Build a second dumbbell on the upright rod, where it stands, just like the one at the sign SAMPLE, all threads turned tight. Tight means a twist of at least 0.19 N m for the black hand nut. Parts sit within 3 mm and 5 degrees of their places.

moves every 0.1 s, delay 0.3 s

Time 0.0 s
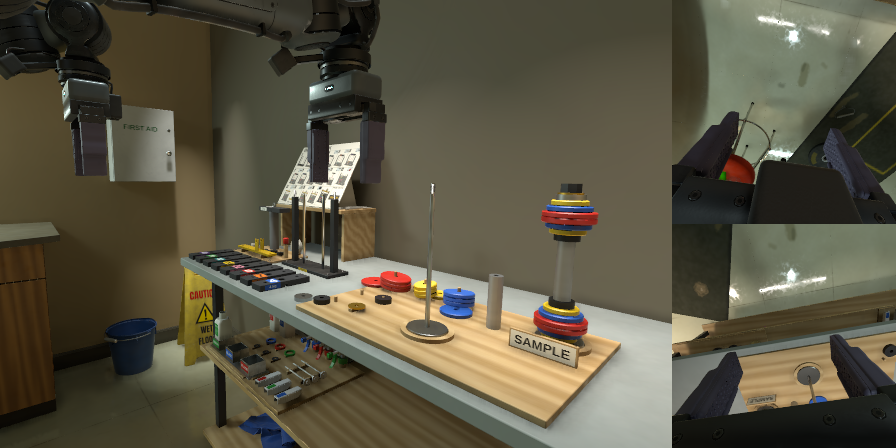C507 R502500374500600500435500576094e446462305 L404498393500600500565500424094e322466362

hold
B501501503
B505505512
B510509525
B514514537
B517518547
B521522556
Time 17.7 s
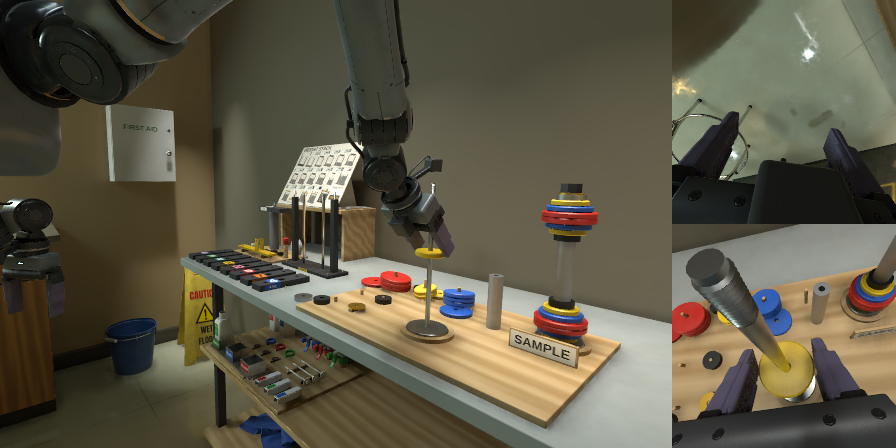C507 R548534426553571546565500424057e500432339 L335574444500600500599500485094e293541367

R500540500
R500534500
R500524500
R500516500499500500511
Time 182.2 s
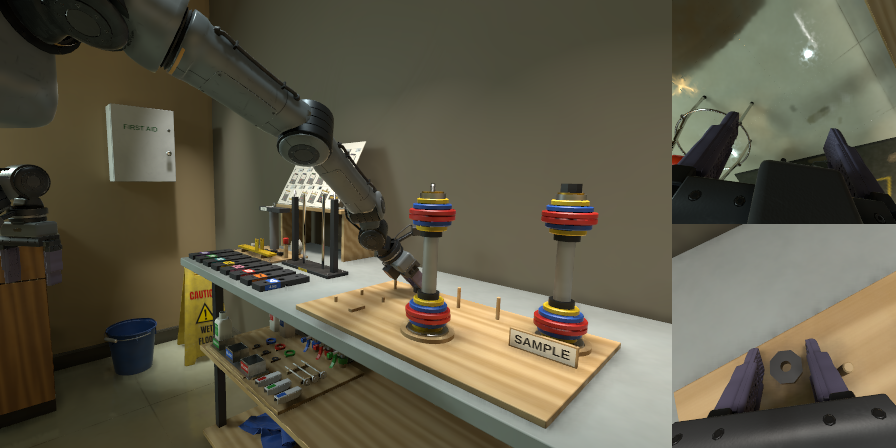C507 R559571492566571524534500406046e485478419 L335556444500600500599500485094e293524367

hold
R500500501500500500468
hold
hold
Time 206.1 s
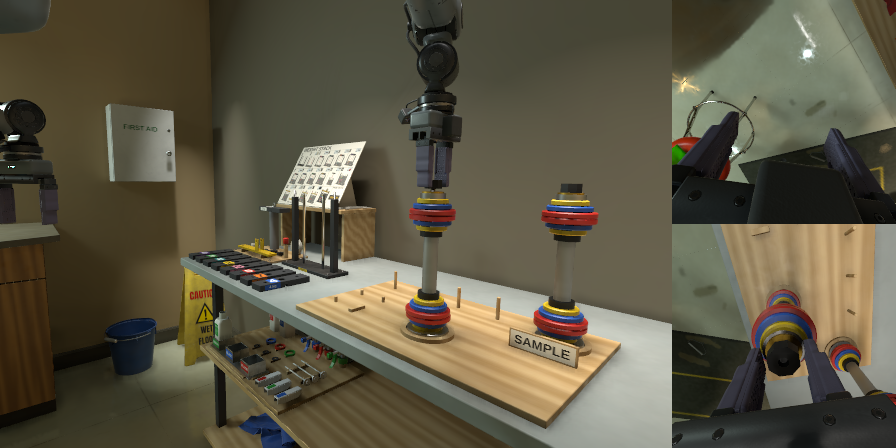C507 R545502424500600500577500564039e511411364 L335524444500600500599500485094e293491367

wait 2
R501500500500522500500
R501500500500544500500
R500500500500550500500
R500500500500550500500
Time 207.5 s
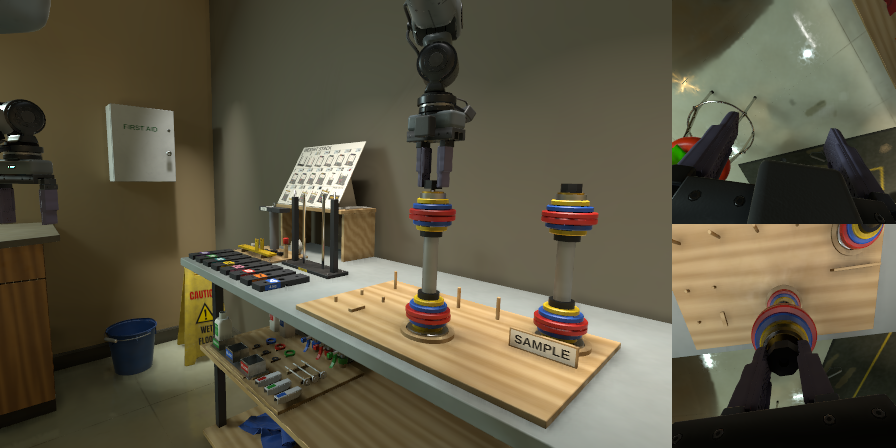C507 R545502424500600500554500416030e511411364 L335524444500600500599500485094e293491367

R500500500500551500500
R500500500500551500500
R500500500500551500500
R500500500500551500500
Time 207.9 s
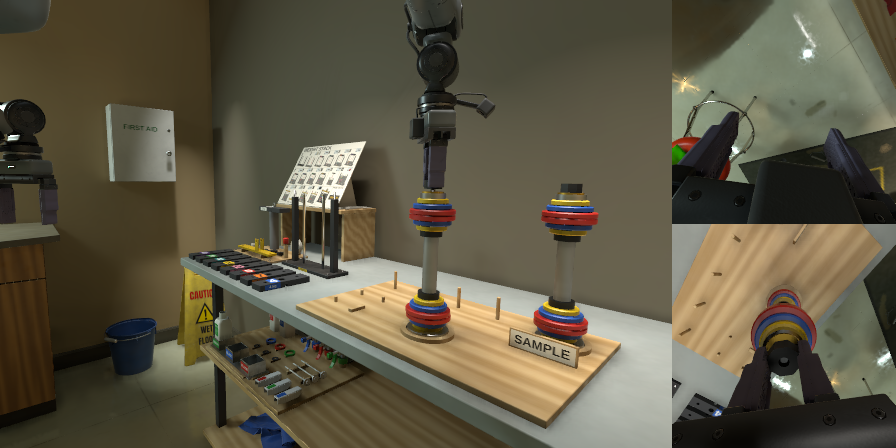C507 R545502424500600500488500401030e511411364 L335524444500600500599500485094e293491367

R501500500500551500500
R501500500500551500500
R500500500500552500500
R500500500500552500500
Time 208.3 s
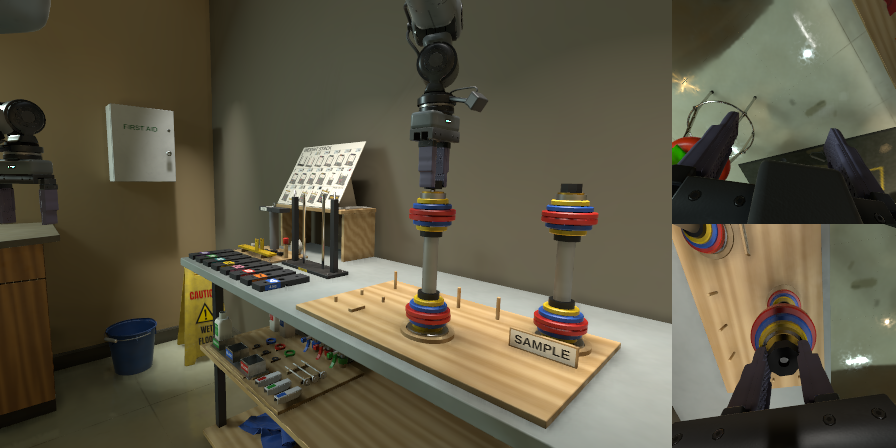C507 R545502424500600500421500438030e511411364 L335524444500600500599500485094e293491367

R501500500500551500500
R501500500500551500500
R500500500500551500500
R500500500500551500500
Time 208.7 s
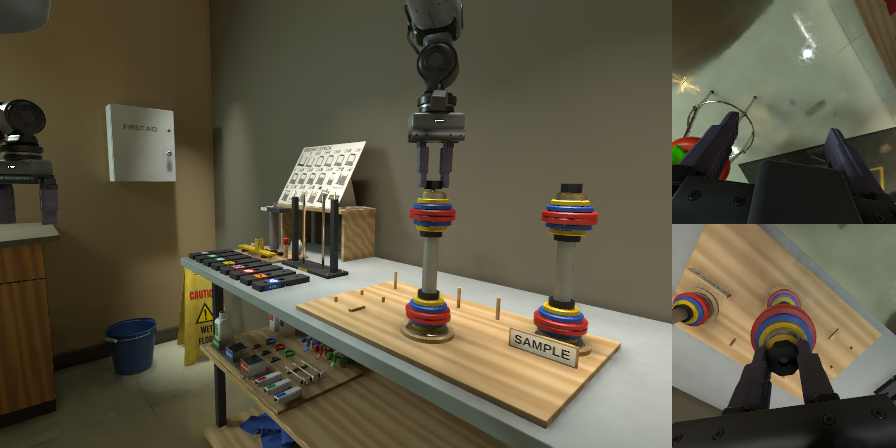C507 R545502424500600500401500512030e511411364 L335524444500600500599500485094e293491367

R501500500500551500500
R501500500500551500500
R500500500500551500500
R500500500500548500512
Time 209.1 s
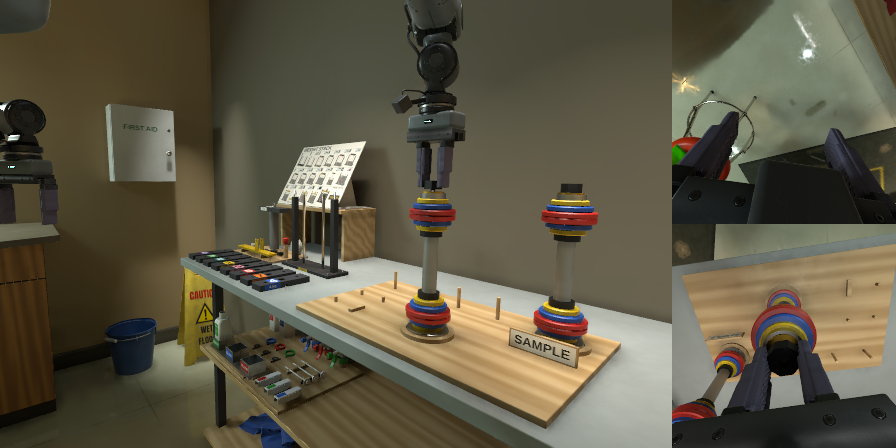C507 R545502424500600500438500579030e511411364 L335524444500600500599500485094e293491367

R501500500500529500500
R501500500500510500500
hold
hold
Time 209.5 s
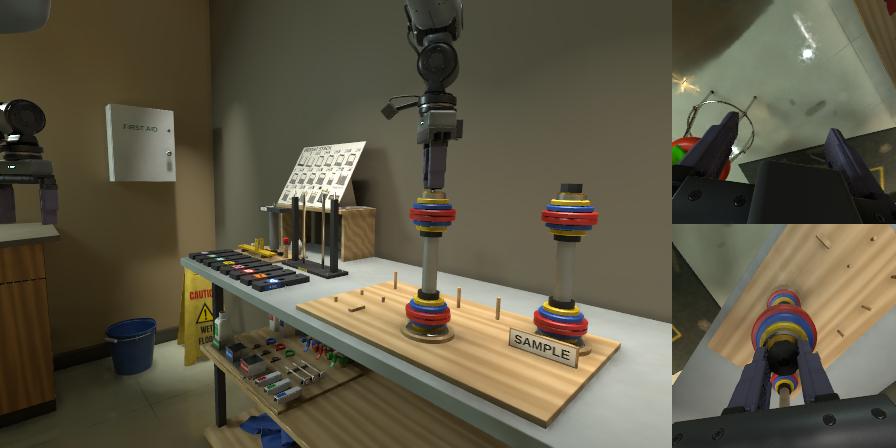C507 R545502424500600500505500600030e511411364 L335524444500600500599500485094e293491367

hold
R499500500500496500500
R500500500500478500500
R500500500500459500500
R500500500500450500500
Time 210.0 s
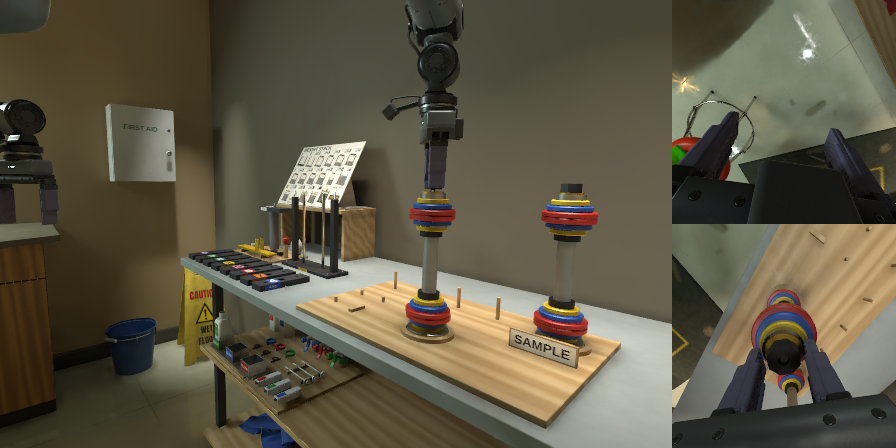C507 R545502424500600500509500600042e511411364 L335524444500600500599500485094e293491367

R500500500500449500500
R500500500500449500500
R500500500500449500500
R500500500500449500500
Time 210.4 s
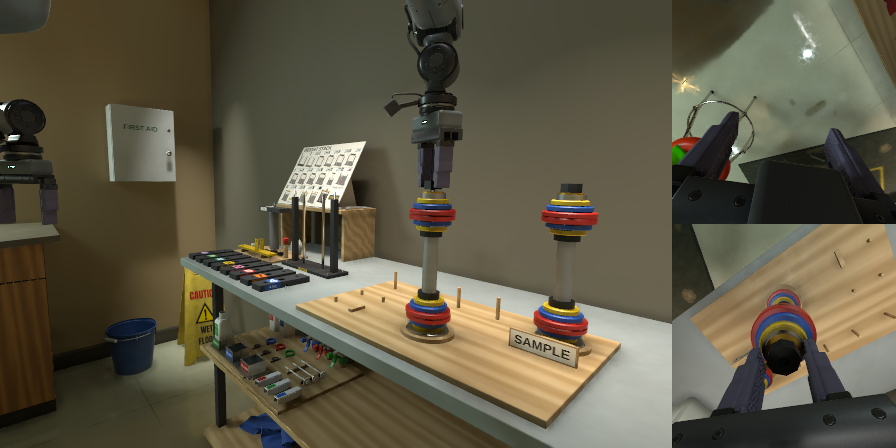C507 R545502424500600500449500586042e511411364 L335524444500600500599500485094e293491367

R500500500500449500500
R500500500500449500500
R500500500500449500500
R500500500500449500500
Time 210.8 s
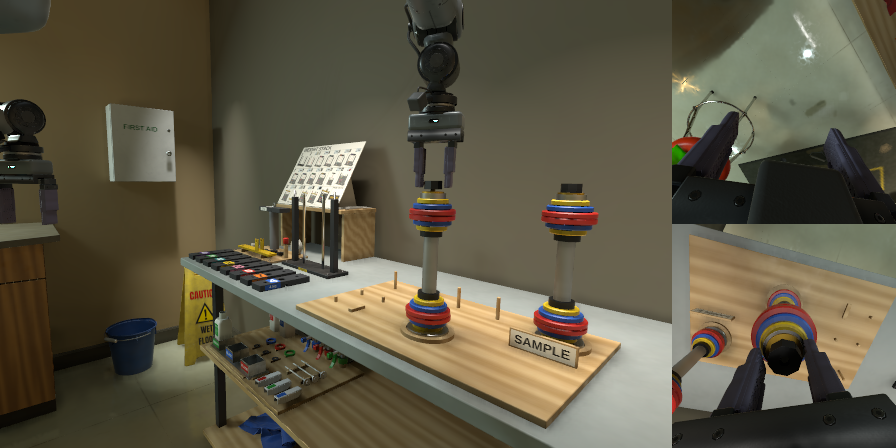C507 R545502424500600500406500534042e511411364 L335524444500600500599500485094e293491367

R500500500500449500500
R500500500500449500500
R500500500500449500500
R500500500500449500500
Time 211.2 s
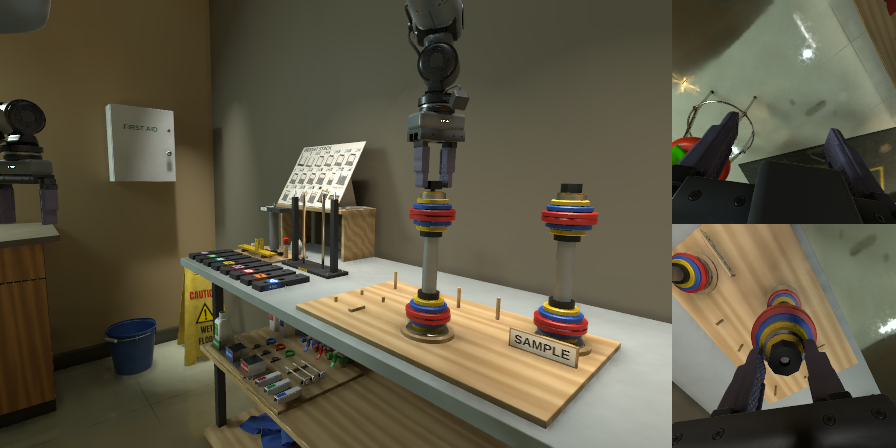C507 R545502424500600500409500458042e511411364 L335524444500600500599500485094e293491367

R500500500501449500500
R500500500501449500500
R500500500500449500500
R500500501500449500500
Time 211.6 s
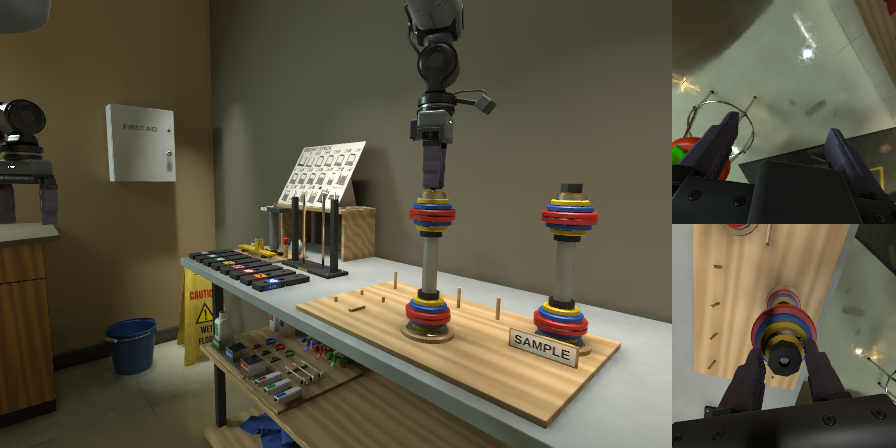C507 R545502424500600500466500406042e511411364 L335524444500600500599500485094e293491367

R500500500500449500500
R500500499500449500500
R500500500500449500500
R500500500500449500500
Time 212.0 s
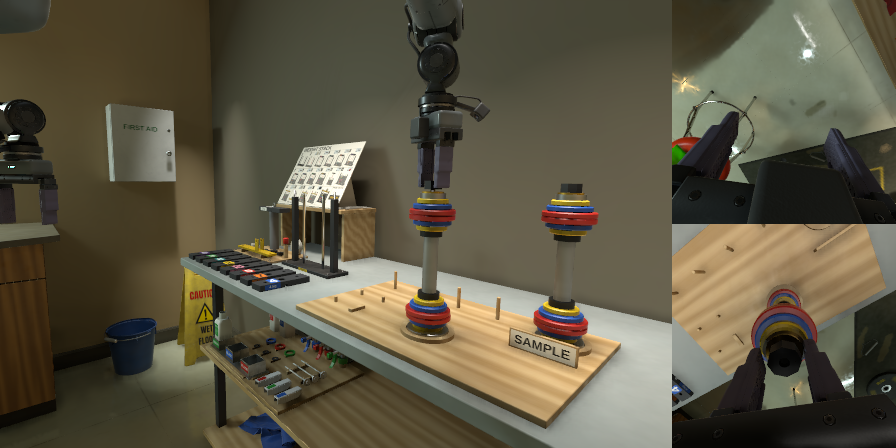C507 R545502424500600500542500409042e511411364 L335524444500600500599500485094e293491367

R500500500500449500500
R500500500501449500500
R500500500500449500500
R500500500500449500500
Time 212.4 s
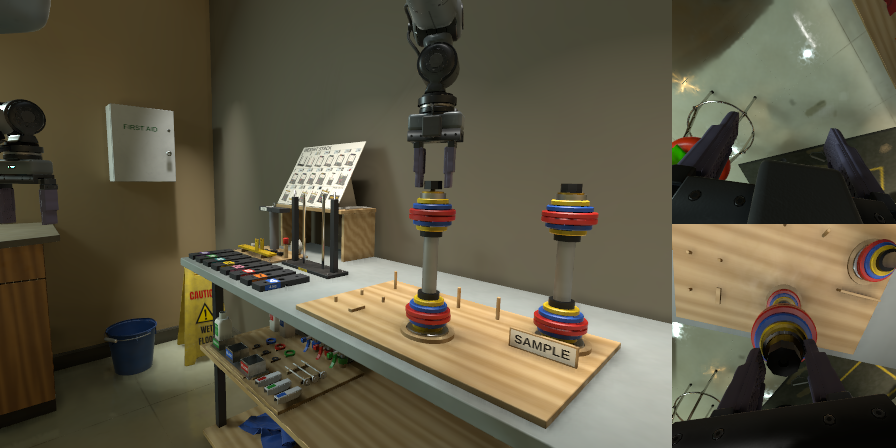C507 R545502424500600500594500466042e511411364 L335524444500600500599500485094e293491367

R500500501500453500500
R500500500500471500500
hold
hold
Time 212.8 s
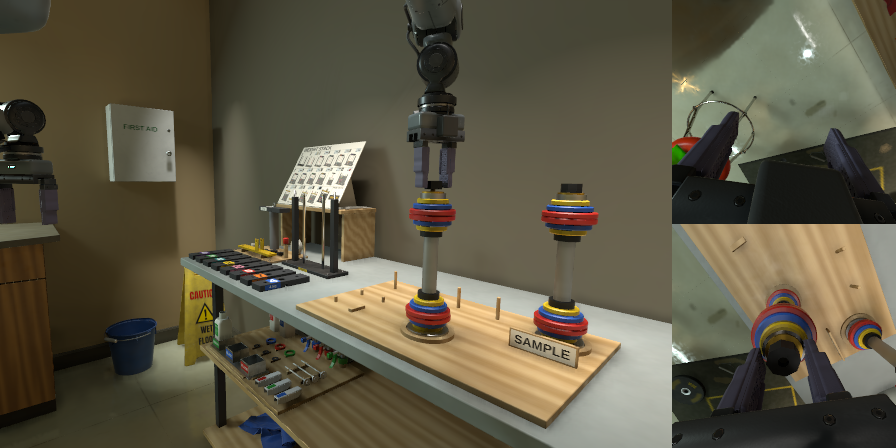C507 R545502424500600500590500543042e511411364 L335524444500600500599500485094e293491367

R500500500500500500460
R500500500500500500460
R500500500500500500460
R500500500500500500464
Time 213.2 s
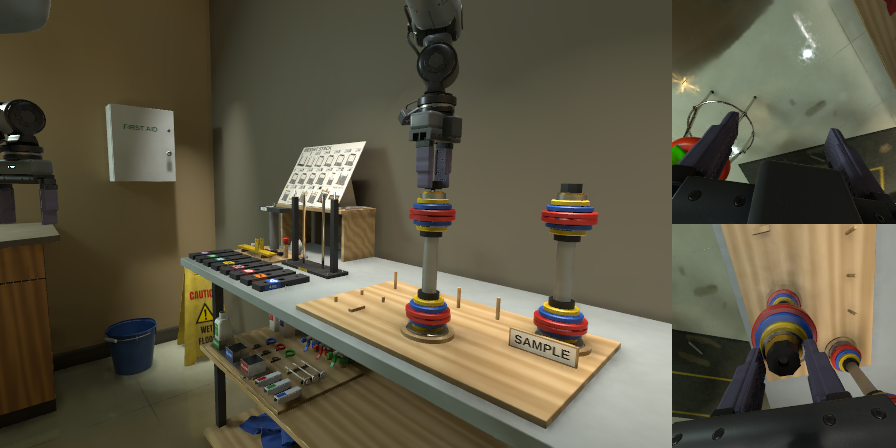C507 R545502424500600500577500564042e511411364 L335524444500600500599500485094e293491367

hold
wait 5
R500500500500522500500
R500500500500544500500
R501500500500551500500
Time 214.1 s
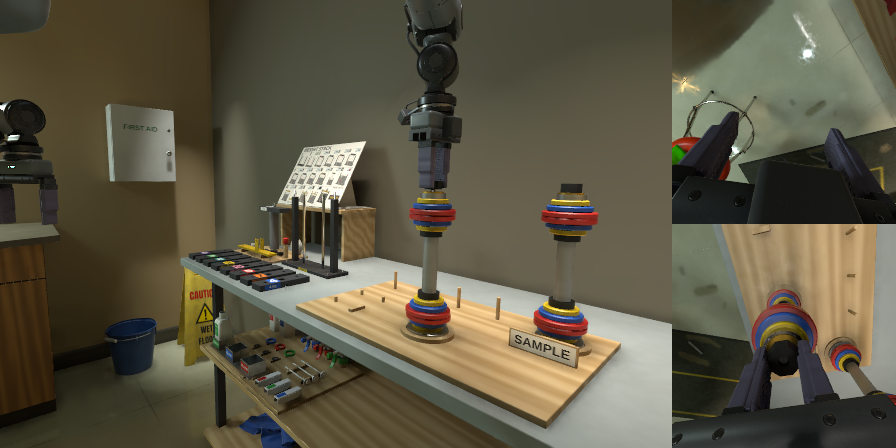C507 R545502424500600500577500564030e511411364 L335524444500600500599500485094e293491367

R501500500500551500500
R500500500500551500500
R500500500500551500500
R500500500500551500500
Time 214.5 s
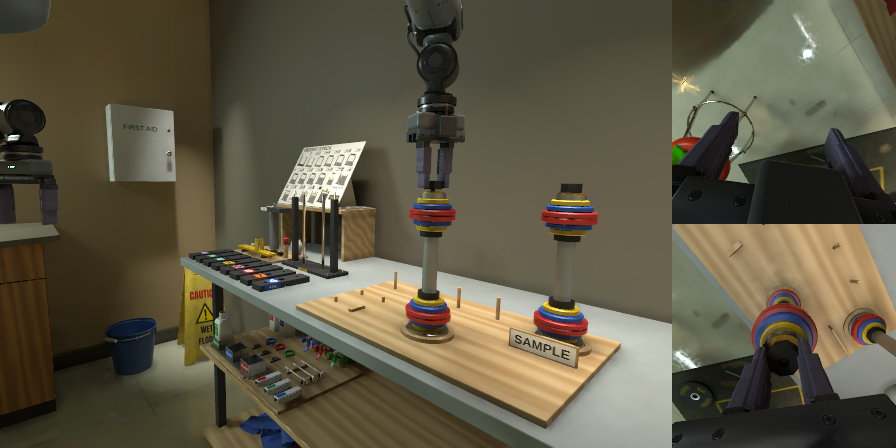C507 R545502424500600500599500517030e511411364 L335524444500600500599500485094e293491367

R501500500500551500500
R501500500500551500500
R500500500500551500500
R500500500500551500500
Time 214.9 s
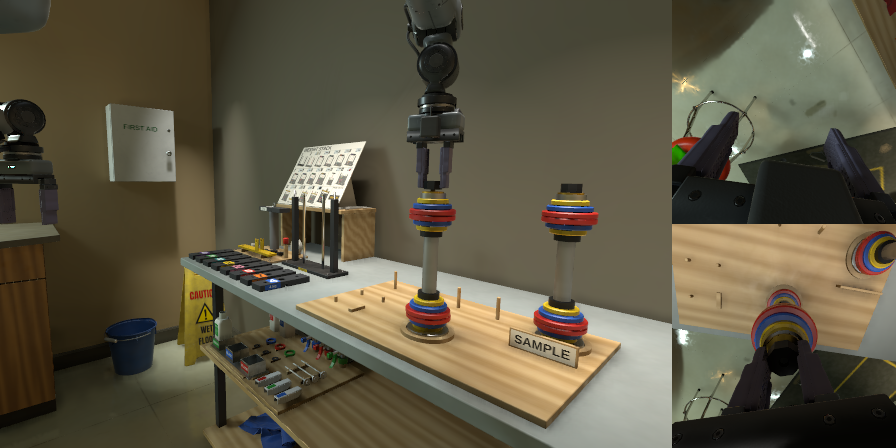C507 R545502424500600500582500442030e511411364 L335524444500600500599500485094e293491367

R501500500500551500500
R501500500500551500500
R500500500500551500500
R500500500500551500500
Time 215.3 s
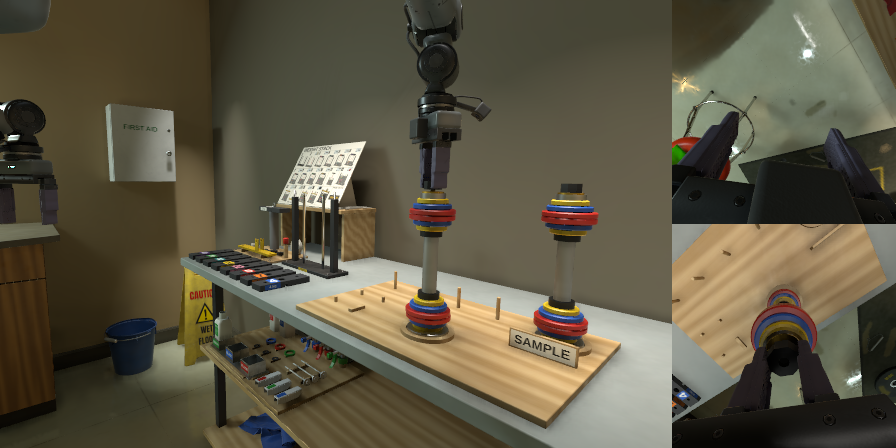C507 R545502424500600500507500400030e511411364 L335524444500600500599500485094e293491367

R501500500500551500500
R501500500500551500500
R500500500500552500500
R500500500500551500500
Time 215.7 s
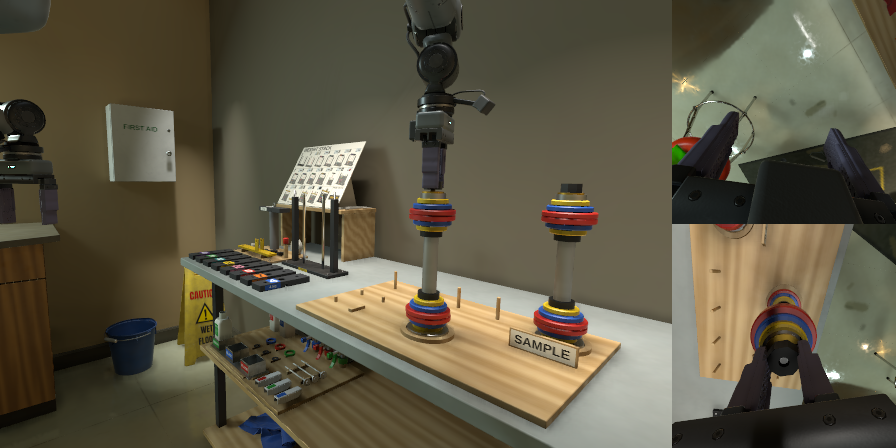C507 R545502424500600500443500418030e511411364 L335524444500600500599500485094e293491367

R501500500500551500500
R501500500500551500500
R500500500500551500500
R500500500500551500500
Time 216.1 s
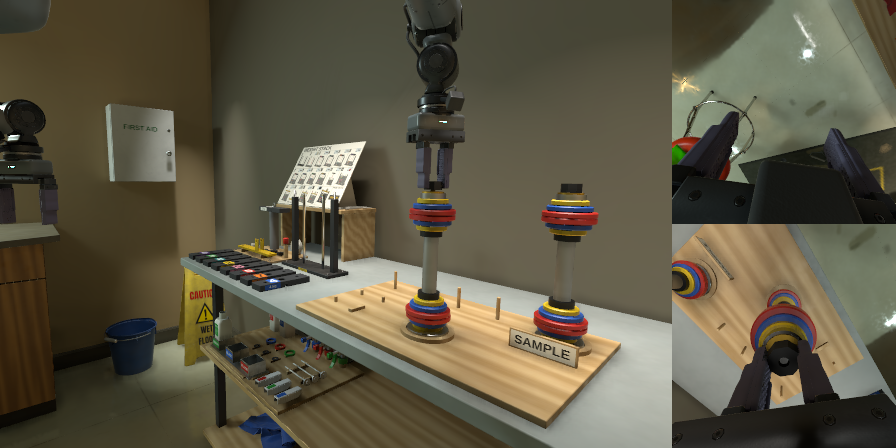C507 R545502424500600500402500483030e511411364 L335524444500600500599500485094e293491367

R500500500500551500500
R500500500500552500500
R500500500500551500500
R501500500500551500500
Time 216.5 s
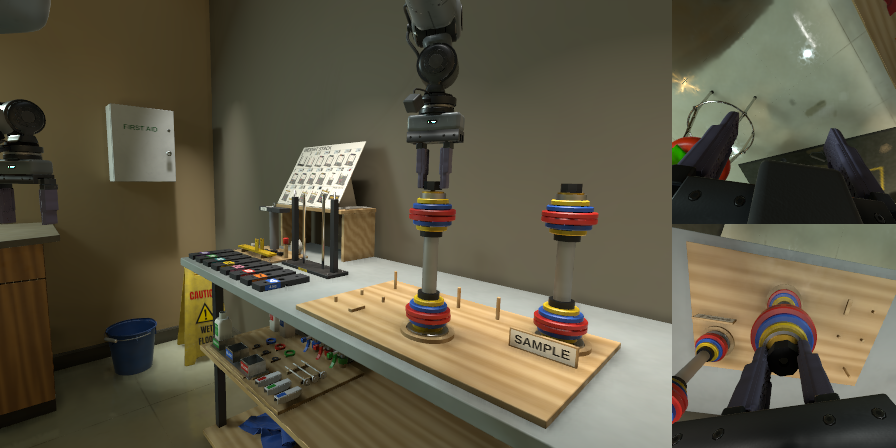C507 R545502424500600500418500557030e511411364 L335524444500600500599500485094e293491367

R500500500500548500512
R500500500500529500500
R500500500500510500500
hold
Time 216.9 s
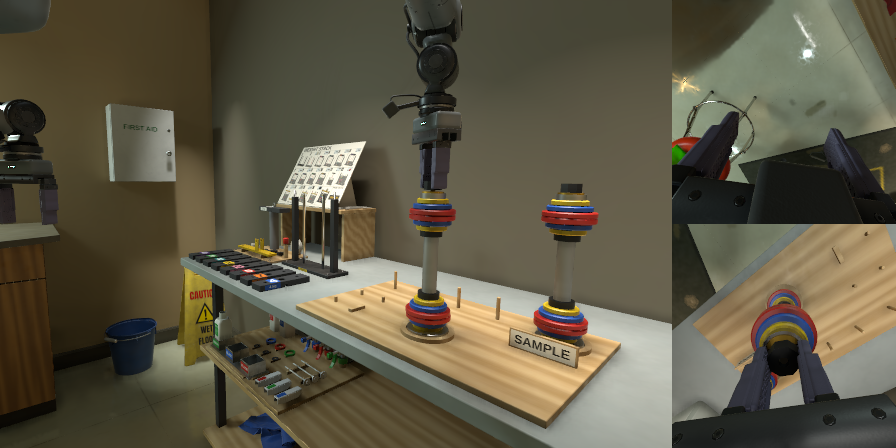C507 R545502424500600500483500599030e511411364 L335524444500600500599500485094e293491367

hold
hold
R500500500500496500500
R500500500500478500500
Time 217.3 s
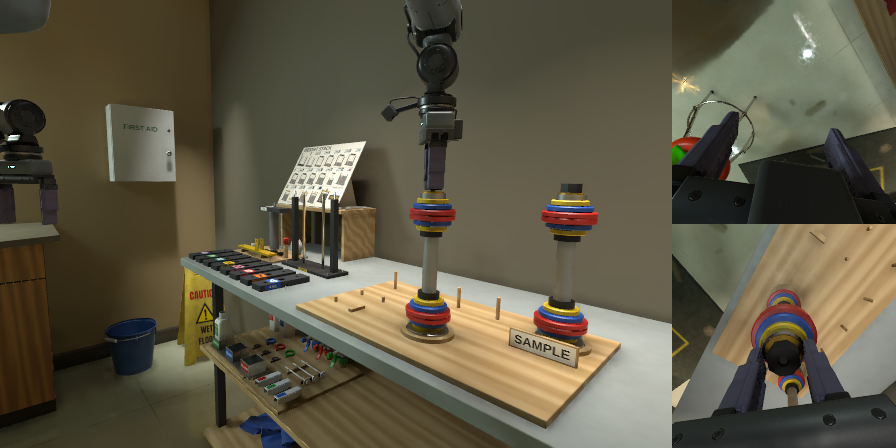C507 R545502424500600500510500600042e511411364 L335524444500600500599500485094e293491367

R500500500500459500500
R500500500500450500500
R500500500500449500500
R500500500500449500500
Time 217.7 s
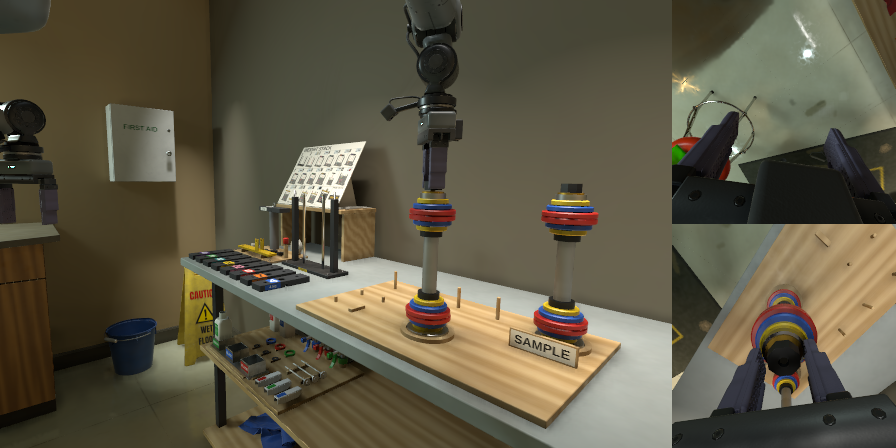C507 R545502424500600500495500600042e511411364 L335524444500600500599500485094e293491367

R500500500500449500500
R500499500500449500500
R500499500500449500500
R501500500500449500500
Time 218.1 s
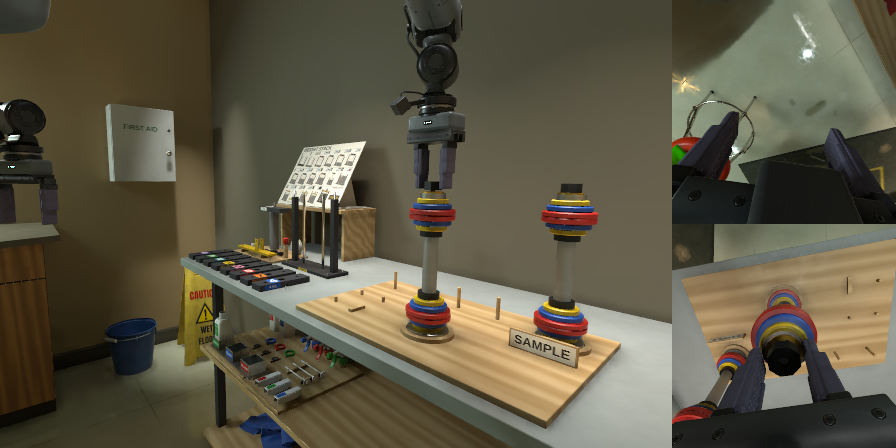C507 R545502424500600500427500568042e511411364 L335524444500600500599500485094e293491367

R501500500500449500500
R500500500500449500500
R500500500500449500500
R500500500500449500500
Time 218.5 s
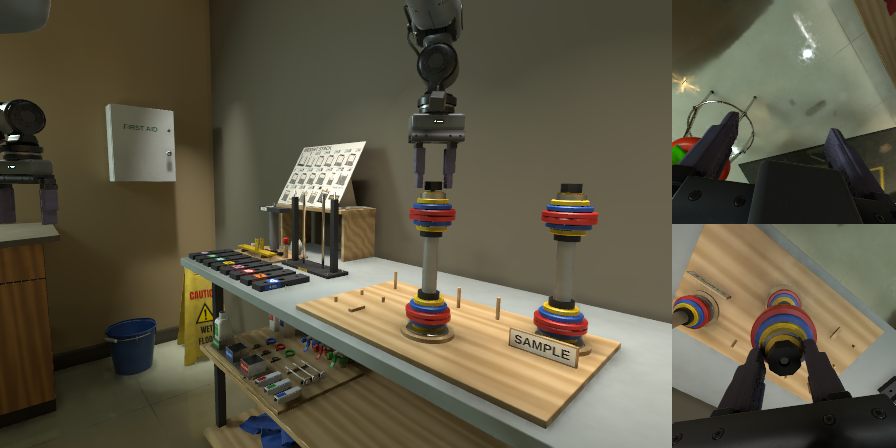C507 R545502424500600500401500486042e511411364 L335524444500600500599500485094e293491367

R500501500500449500500
R500501500500449500500
R500500500500449500500
R500500500500449500500
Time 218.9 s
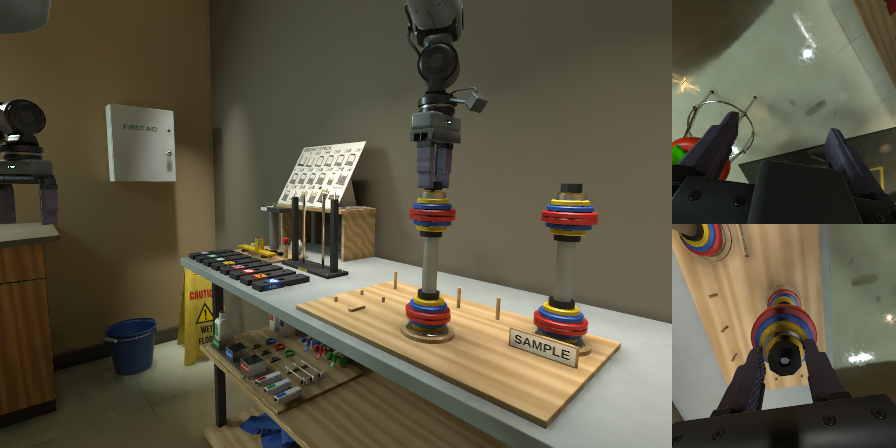C507 R545502424500600500432500426042e511411364 L335524444500600500599500485094e293491367

R500500500500449500500
R500500500500449500500
R500500500500449500500
R500500500501449500500
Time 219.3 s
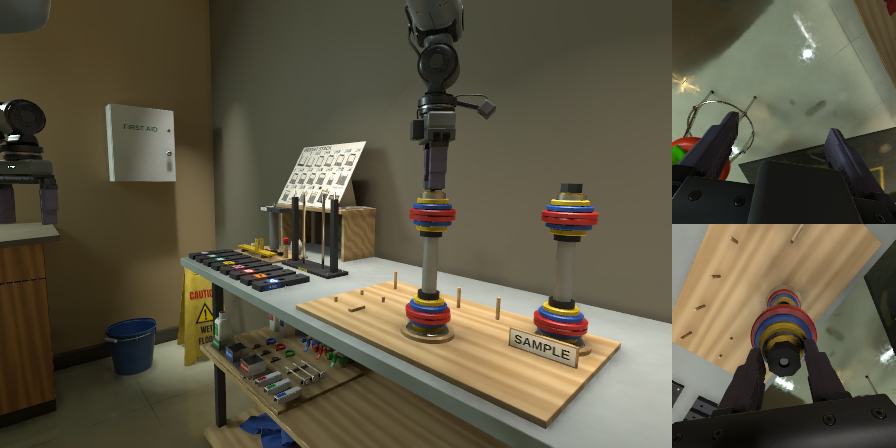C507 R545502424500600500504500400042e511411364 L335524444500600500599500485094e293491367

R500500501501450500500
R500499500500449500500
R500500500500449500500
R500500500500449500500
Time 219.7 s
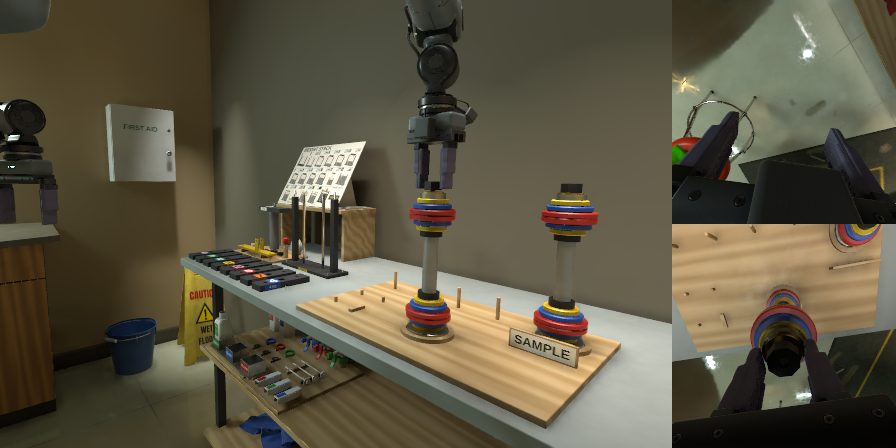C507 R545502424500600500574500432042e511411364 L335524444500600500599500485094e293491367

R500500500500449500500
R500500500500449500500
R500500500500453500500
R500500500500471500500
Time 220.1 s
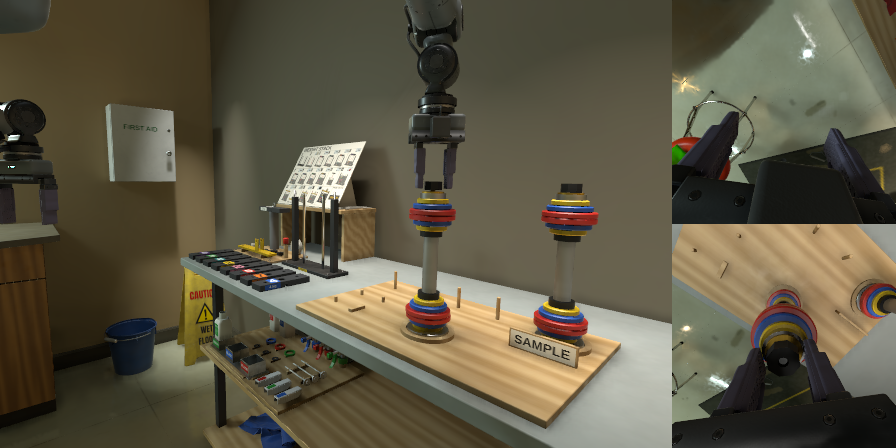C507 R545502424500600500600500504042e511411364 L335524444500600500599500485094e293491367

R500500500500490500500
hold
R500500500500500500460
R500500500500500500460
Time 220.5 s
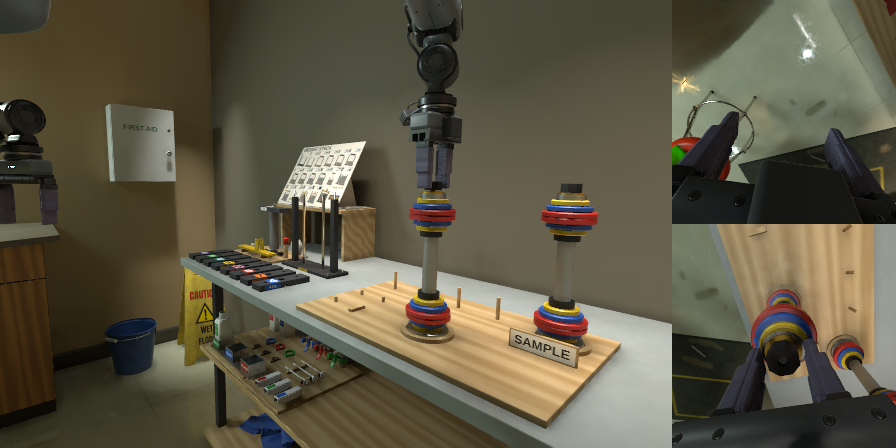C507 R545502424500600500578500563042e511411364 L335524444500600500599500485094e293491367

R500500500500500500460
hold
R500500500500500500469
hold
hold
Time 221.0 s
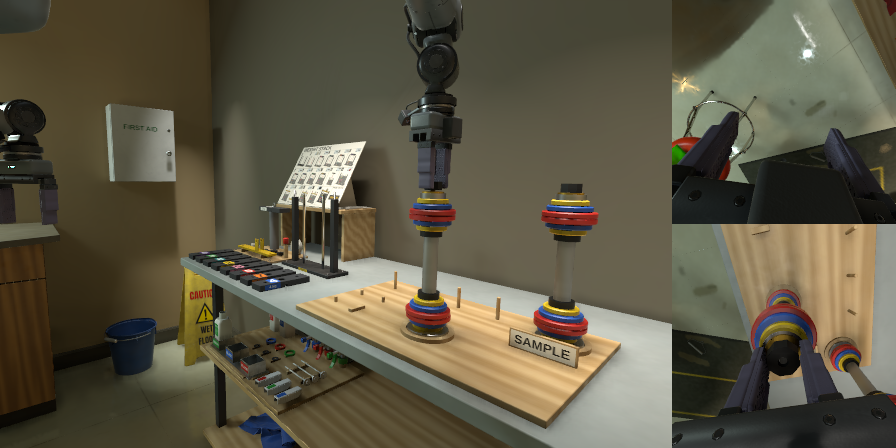C507 R545502424500600500577500564031e511411364 L335524444500600500599500485094e293491367

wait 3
R500500500500523500500
R500500500500546500500
R500500500500553500500
R500500500500553500500
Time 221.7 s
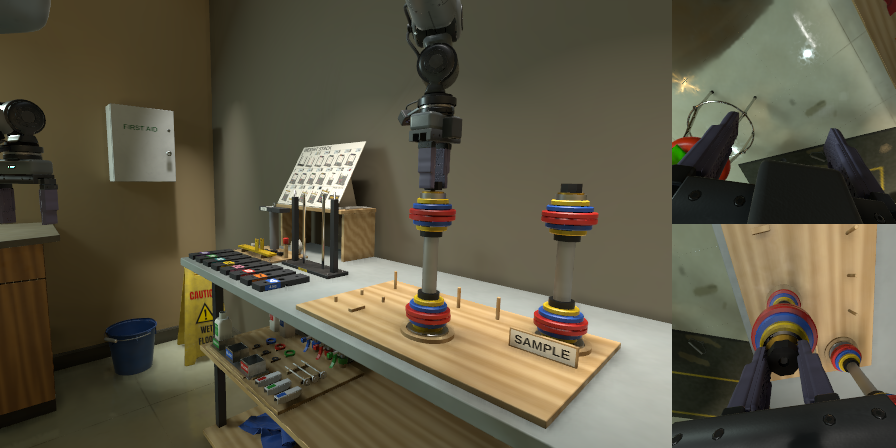C507 R545502424500600500580500560030e511411364 L335524444500600500599500485094e293491367

R500500500500553500500
R501500500500553500500
R501500500500553500500
R500500500500553500500
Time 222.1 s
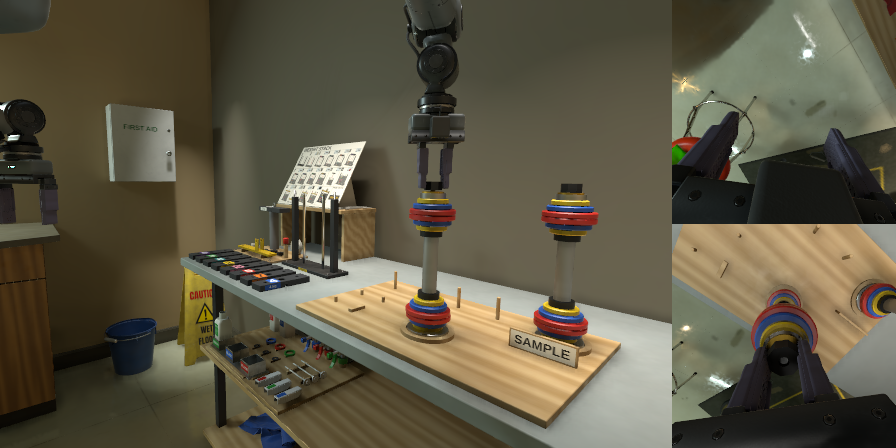C507 R545502424500600500599500484030e511411364 L335524444500600500599500485094e293491367

R500500500500553500500
R501500500500554500500
R501500500500553500500
R501500500500553500500
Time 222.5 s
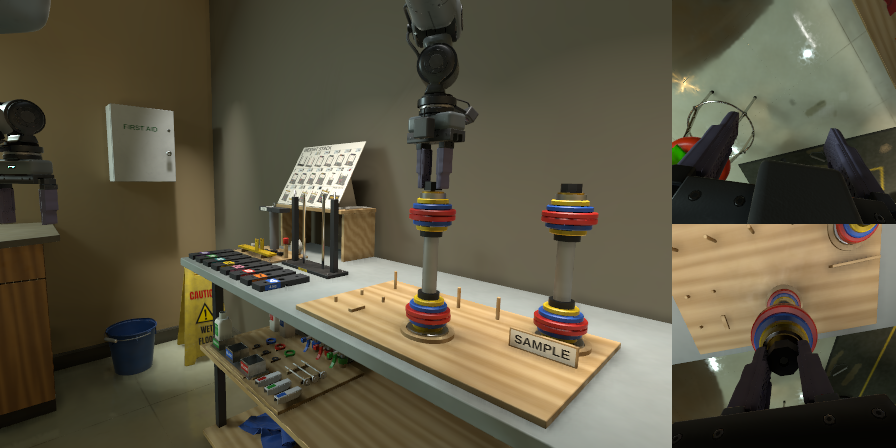C507 R545502424500600500556500417030e511411364 L335524444500600500599500485094e293491367

R501500500500553500500
R501500500500553500500
R501500500500553500500
R501500500500554500500
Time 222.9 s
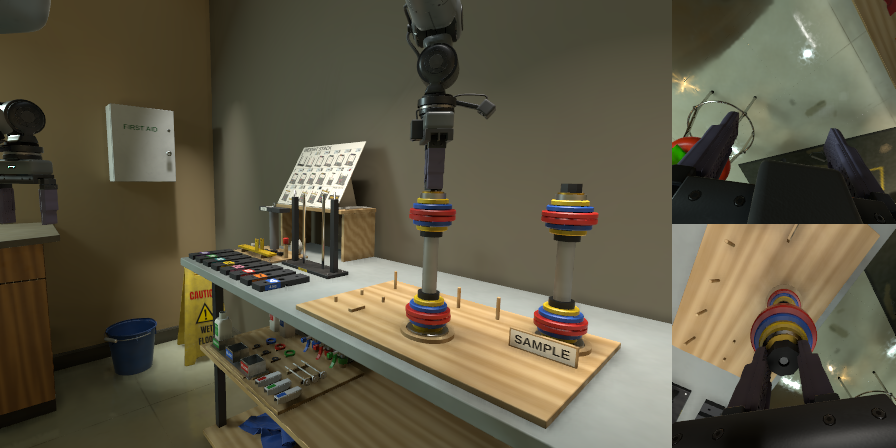C507 R545502424500600500478500402030e511411364 L335524444500600500599500485094e293491367

R500500500500554500500
R500500500500553500500
R501500500500553500500
R501500500500553500500
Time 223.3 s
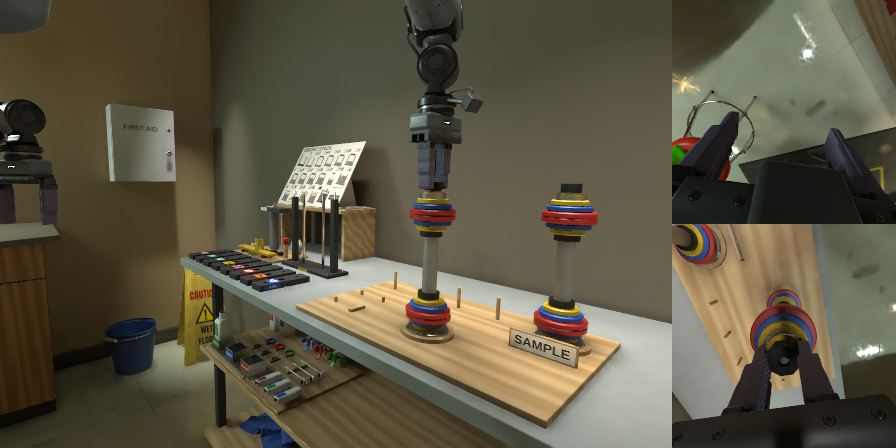C507 R545502424500600500414500450030e511411364 L335524444500600500599500485094e293491367

R500500500500553500500
R500500500500553500500
R500500500500554500500
R500500500500550500500
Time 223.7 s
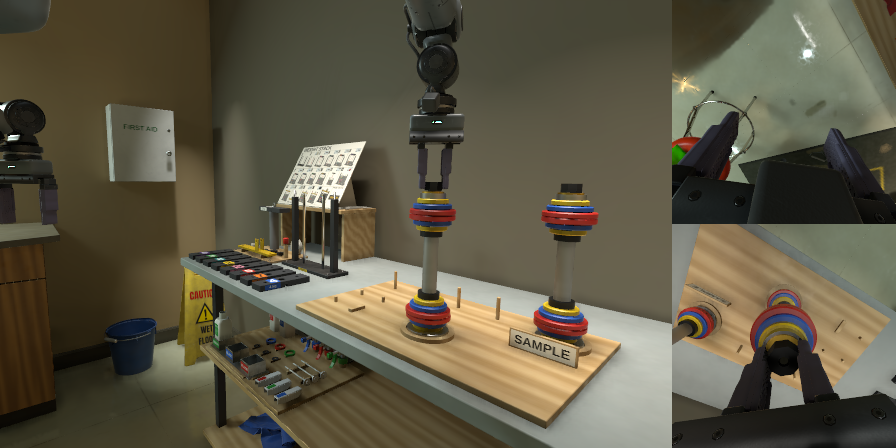C507 R545502424500600500404500528030e511411364 L335524444500600500599500485094e293491367

R500500500500531500500
R500500500500512500493
hold
hold
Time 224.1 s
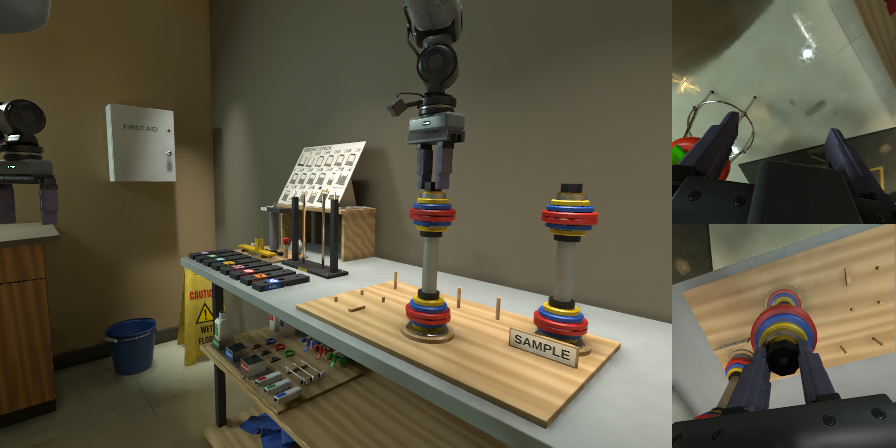C507 R545503424500600500447500585032e511411364 L335524444500600500599500485094e293491367

hold
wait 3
R500500500500502500516
hold
hold
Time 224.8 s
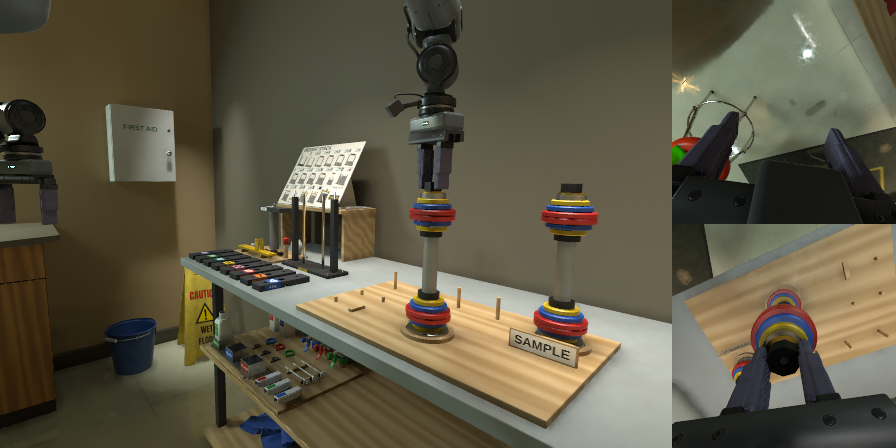C507 R545503424500600500451500587032e511411364 L335524444500600500599500485094e293491367

hold
R500495500
R500485500
R496478503
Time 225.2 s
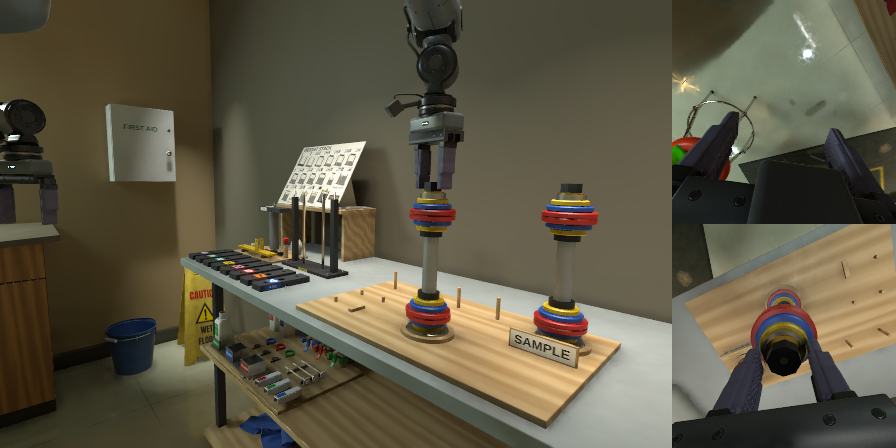C507 R545503424500600500452500588048e511411364 L335524444500600500599500485094e293491367

R488478509
R485483511
R488492508
R491497507
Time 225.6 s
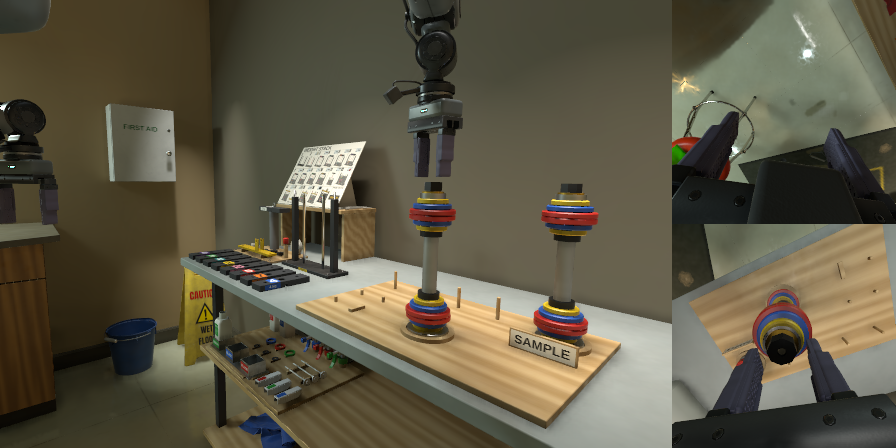C507 R544496425500600500452500588048e511408363 L335524444500600500599500485094e293491367

R491499506
R491499506
R492499504e500500501
R494498503500501500500e500484502 Le500499499
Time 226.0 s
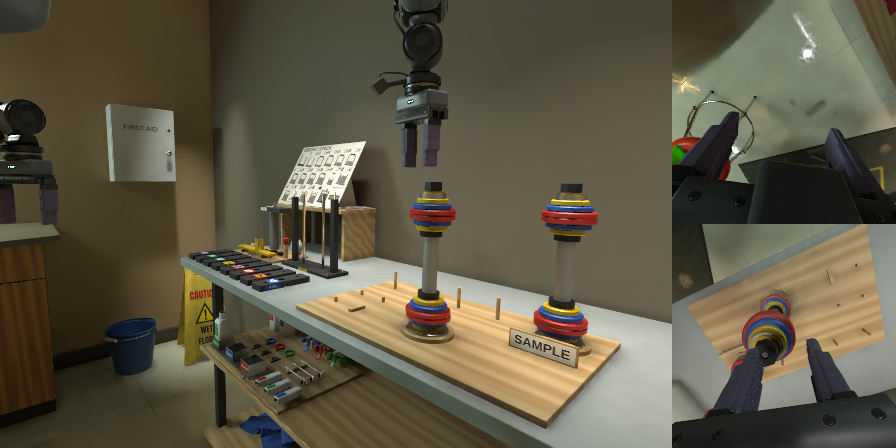C507 R539492429500600500452500588048e511409363 L335524444500600500599500485094e293491367

R493498505e499472507
R482498515500499500500e498463516
R467497527e497460524
R461500530500498501500e496466529
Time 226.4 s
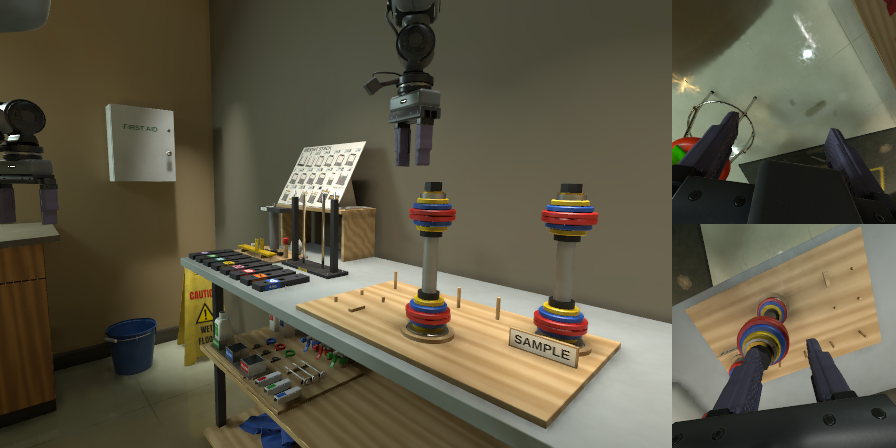C507 R536492430500600500453500589048e511408364 L335524444500600500599500485094e293491367

R466503523e497481522
R483502510
R496500502
hold
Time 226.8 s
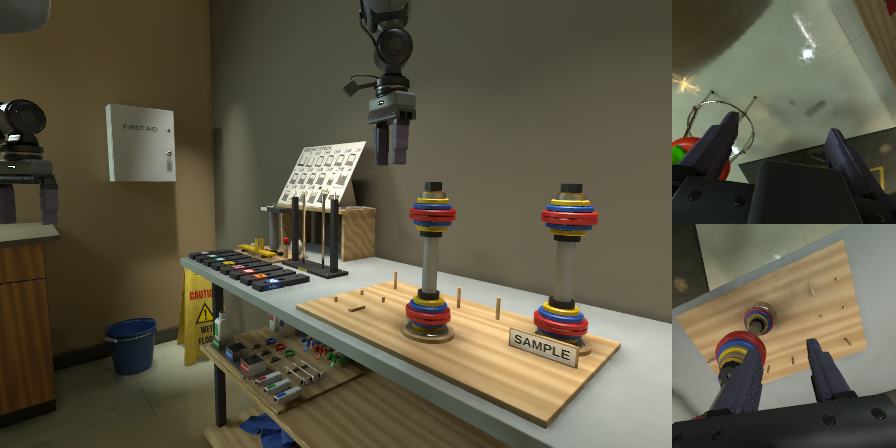C507 R524491439500600500452500588048e510395371 L335524444500600500599500485094e293491367

hold
hold
hold
hold
hold
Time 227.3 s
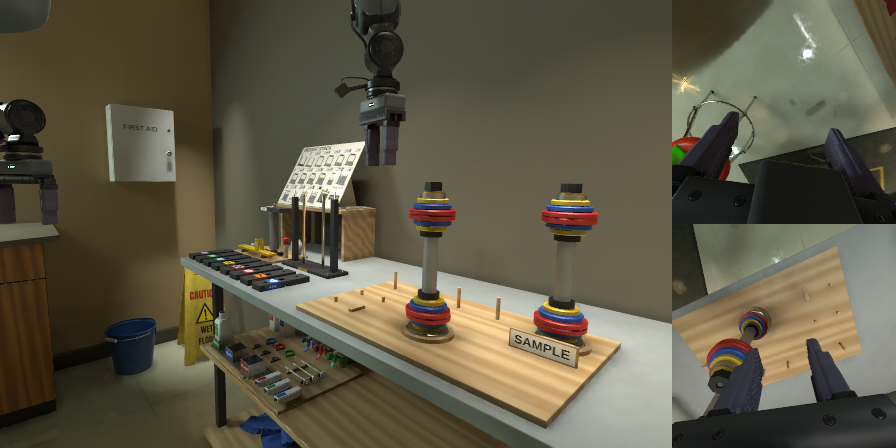C507 R522491440500600500452500588048e510393374 L335524444500600500599500485094e293491367

R501500500
hold
hold
hold
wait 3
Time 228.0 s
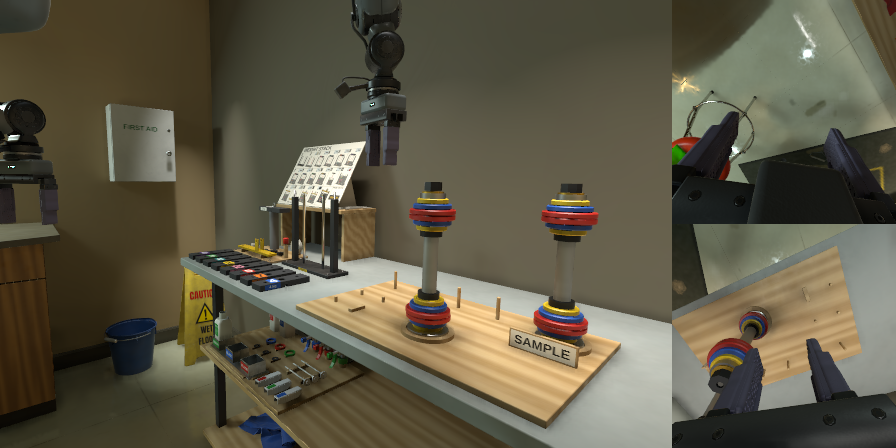C507 R522491440500600500452500588048e510393374 L335524444500600500599500485094e293491367

hold
hold
hold
hold
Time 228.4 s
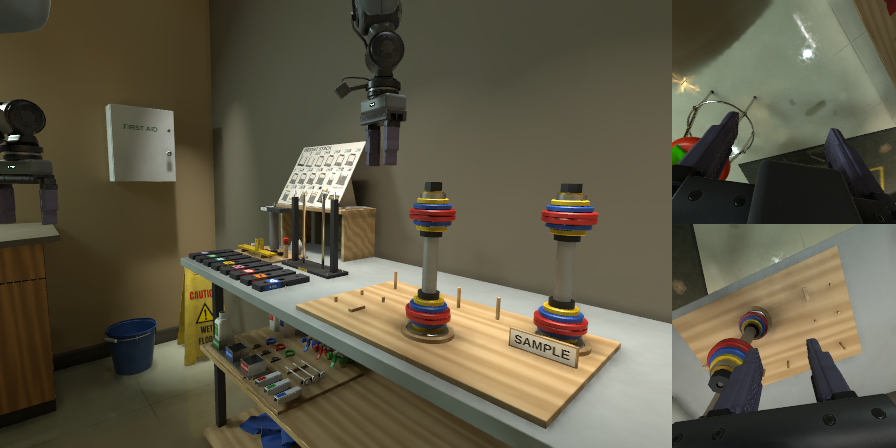C507 R522491440500600500452500588048e509393374 L335524444500600500599500485094e293491367

hold
